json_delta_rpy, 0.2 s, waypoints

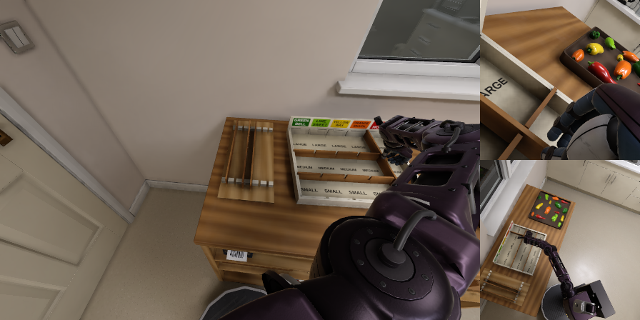R 186 -773 64, 14 -11 -98, -58 -82 1, 6, tips 14 31 104, 18 50 105, 3 50 105, -10 51 102, -23 56 92. Base. Head -34 49. Camera 114 -49 585, 54 -37 -75, -56 -83 0

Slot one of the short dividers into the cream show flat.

{"arm": {"position": {"x": 12.3, "y": 15.6, "z": 24.7}, "rotation": {"roll": 0.2, "pitch": 0.1, "yaw": 6.5}, "grip": 0.11, "thumb": {"thumb_x": 0.1, "thumb_y": -2.5, "thumb_z": -0.1}, "index": {"index_x": -0.1, "index_y": 1.3, "index_z": 0.0}, "middle": {"middle_x": 0.0, "middle_y": 1.6, "middle_z": -0.1}, "ring": {"ring_x": 0.0, "ring_y": 0.4, "ring_z": 0.0}, "little": {"little_x": 0.1, "little_y": -1.1, "little_z": 0.0}}, "base": {"forward": -0.1, "left": 0.0, "turn_left": 0.0}}
